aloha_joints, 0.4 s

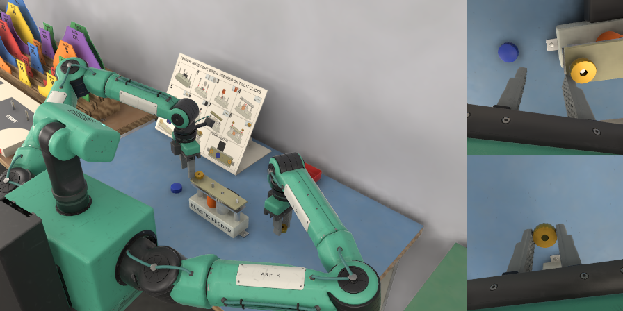R joints 120 71 -107 125 -76 94 -28, 442 -342 978, 0 0 -100, -99 17 0, 28. L joints 115 23 -103 107 112 -81 52, 496 30 983, 0 0 -100, -47 -88 0, 46. Torso joints 524. Base. Camera -426 -755 1924, 67 44 -59, 55 -83 0
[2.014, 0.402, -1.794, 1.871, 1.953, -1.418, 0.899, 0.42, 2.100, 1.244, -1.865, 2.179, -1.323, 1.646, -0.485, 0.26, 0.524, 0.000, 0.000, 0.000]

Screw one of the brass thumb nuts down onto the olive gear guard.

[1.988, 0.356, -1.792, 1.764, 1.941, -1.432, 0.851, 0.42, 2.100, 1.249, -1.865, 2.181, -1.323, 1.647, -0.486, 0.00, 0.524, 0.000, 0.000, 0.000]
